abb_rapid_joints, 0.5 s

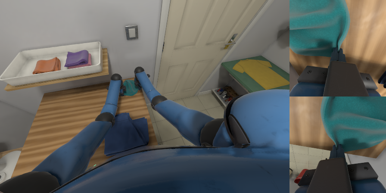R joints -9 41 52 0 -90 -105, 670 -119 775, 6 1 -100, 91 42 6, 5. L joints -16 38 58 -1 -92 -85, 640 53 775, 6 -1 -100, -98 20 -6, 5. Torso joints 601. Base. Camera 96 -18 1515, 53 -14 -84, -26 -97 0
T_ROB_R: MoveAbsJ [-9.2,41.2,51.9,0.2,-89.7,-105.5], vmax, fine, tool0;
T_ROB_R: g_MoveTo 4.8;
T_ROB_L: MoveAbsJ [-16.3,37.8,58.1,-0.5,-92.4,-85.4], vmax, fine, tool0;
T_ROB_L: g_MoveTo 4.9;
Set_torso [601.5];
Set_base [0.0,0.0,0.0];

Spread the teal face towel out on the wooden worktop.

T_ROB_R: MoveAbsJ [-9.8,35.0,63.6,-0.8,-91.0,-102.2], vmax, fine, tool0;
T_ROB_R: g_MoveTo 2.7;
T_ROB_L: MoveAbsJ [-16.8,32.8,67.5,-1.3,-92.9,-84.0], vmax, fine, tool0;
T_ROB_L: g_MoveTo 3.4;
Set_base [0.0,0.2,0.0];
